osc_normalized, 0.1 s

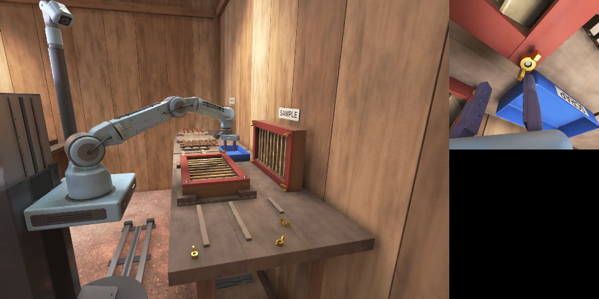R 675 339 104, 0 0 -100, -81 59 0, 44. Base. Camera 403 -864 391, 21 95 -23, 98 -21 0

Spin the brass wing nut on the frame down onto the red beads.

[0.001, -0.049, 0.002, 0.012, -0.005, 0.045, -0.22, 0.000, 0.000, 0.000]
